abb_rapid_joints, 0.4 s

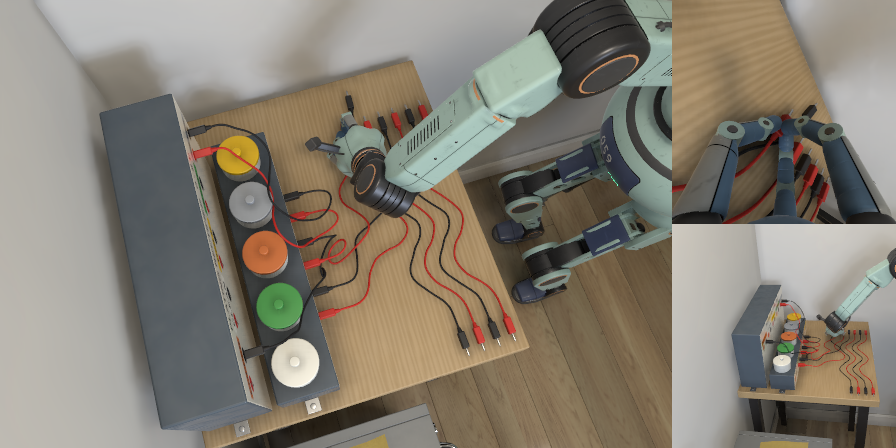R joints -5 46 87 116 -60 16, 547 -141 16, 6 -77 -64, -84 -39 38, 4, tips 0 -12 145, 4 3 142, -10 9 146. Torso joints 229. Camera 668 385 1026, -6 -33 -94, -97 22 -2
MoveAbsJ [-5.1,46.2,87.2,116.0,-60.1,16.3], vmax, fine, tool0;
g_MoveTo 3.9;
Set_thumb [0.0,-11.6,145.1];
Set_index [4.3,2.6,141.7];
Set_middle [-9.7,9.0,145.7];
Set_torso [229.3];

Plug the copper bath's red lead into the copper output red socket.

MoveAbsJ [-5.1,45.1,87.5,116.6,-60.4,15.2], vmax, fine, tool0;
g_MoveTo 0.0;
Set_thumb [0.0,-1.6,139.9];
Set_index [-2.7,-1.4,137.6];
Set_middle [3.2,-2.2,136.6];
